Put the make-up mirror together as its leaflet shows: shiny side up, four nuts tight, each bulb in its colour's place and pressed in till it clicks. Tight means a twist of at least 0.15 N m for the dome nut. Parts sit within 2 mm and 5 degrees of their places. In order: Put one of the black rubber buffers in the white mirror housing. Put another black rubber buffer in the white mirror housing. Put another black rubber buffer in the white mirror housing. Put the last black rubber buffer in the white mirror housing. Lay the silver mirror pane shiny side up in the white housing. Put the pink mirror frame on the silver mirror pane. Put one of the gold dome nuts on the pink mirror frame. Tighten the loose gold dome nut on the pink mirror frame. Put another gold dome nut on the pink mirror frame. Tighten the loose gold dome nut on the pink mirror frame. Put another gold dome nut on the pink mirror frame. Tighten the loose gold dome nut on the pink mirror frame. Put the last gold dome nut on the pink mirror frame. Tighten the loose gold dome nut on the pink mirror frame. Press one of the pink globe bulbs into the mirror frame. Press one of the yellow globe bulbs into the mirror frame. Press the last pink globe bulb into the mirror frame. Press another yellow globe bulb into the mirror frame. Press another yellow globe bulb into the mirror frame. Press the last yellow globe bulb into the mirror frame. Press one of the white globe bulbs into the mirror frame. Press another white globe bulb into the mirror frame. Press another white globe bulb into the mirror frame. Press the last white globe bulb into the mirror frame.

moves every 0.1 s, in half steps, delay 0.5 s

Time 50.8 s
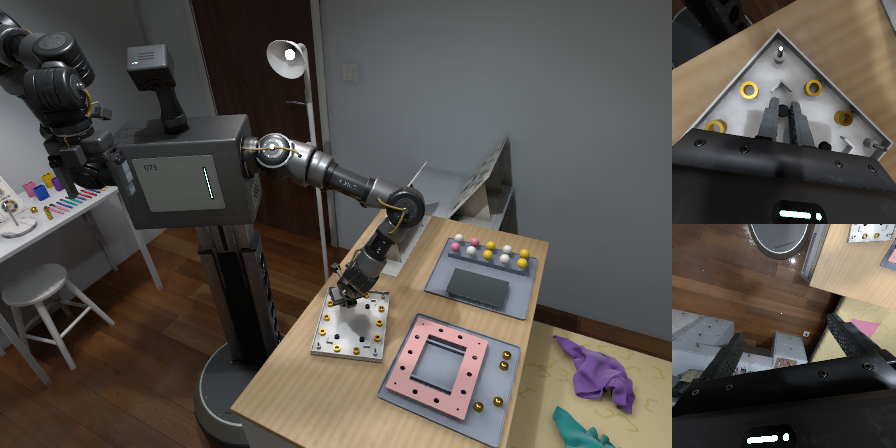C536 R372612436500600500600500500110e319545484 L489773507484588545594500533023e536662486

L499470502
L500444500
L500422500
L500420500
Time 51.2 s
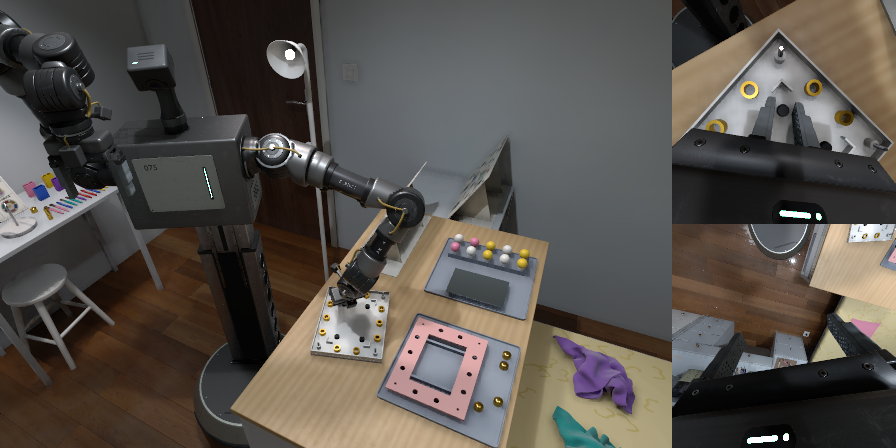C536 R372612436500600500600500500110e319545484 L489773507484588545594500533023e536662486

L499436502
L498460501
L500482500
hold
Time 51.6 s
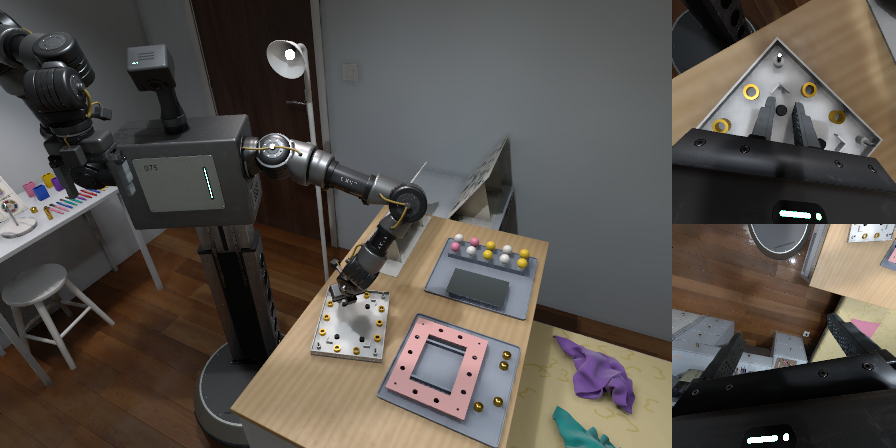C536 R372612436500600500600500500110e319545484 L489765507484588545594500533024e539656490

hold
hold
B500500495
B500500481
